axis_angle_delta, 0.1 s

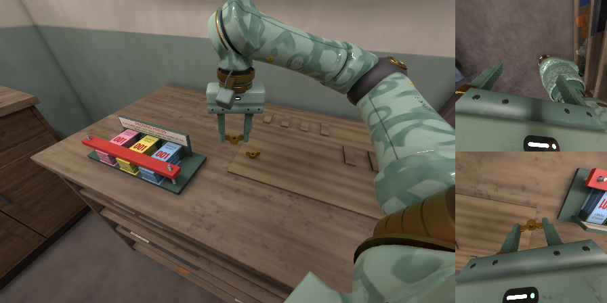R 457 -264 139, 0 -1 -100, 59 80 -1, 44. L 320 403 58, 0 0 -100, 0 -100 0, 110. Base. Head -37 41. Camera 199 -50 386, 60 -45 -66, -60 -80 0

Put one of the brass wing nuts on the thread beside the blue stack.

right position: 1.3 5.5 0.0; rotation: 0.16 -0.11 0.98 2.5; gripper: 3.5
left position: 0.0 0.0 0.0; rotation: -1.00 -0.08 0.02 0.1
base: 0.0 0.0 0.0
